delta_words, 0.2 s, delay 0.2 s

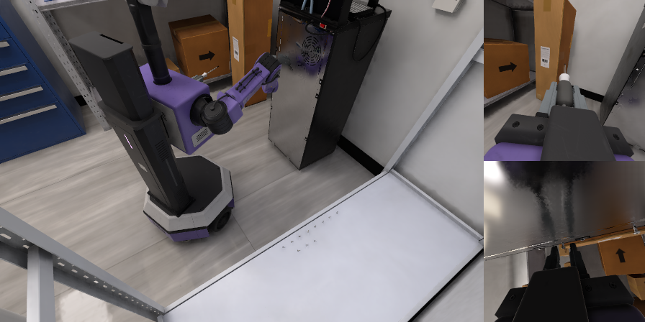R 164 641 1320, 15 -20 97, -13 97 22, 23. L -287 753 1329, 60 0 80, 80 5 -60, 29. Base. Camera 1312, -2 76 65, 100 3 0

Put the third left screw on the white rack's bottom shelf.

R away 1 close 23 L right 0 tipaway 0 close 10 B500500500
